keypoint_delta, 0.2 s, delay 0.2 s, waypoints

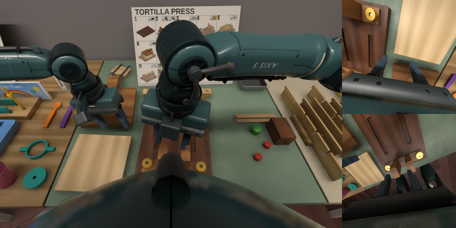R 1 322 187, -7 100 0, 97 7 -25, 45. L -165 399 288, 17 99 0, -98 17 8, 60. Base. Head 0 51. Camera 505, 0 78 63, 100 0 0

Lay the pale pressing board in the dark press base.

R398528514459487498489506509 L398517446500500497500500498 B500500500 E501499
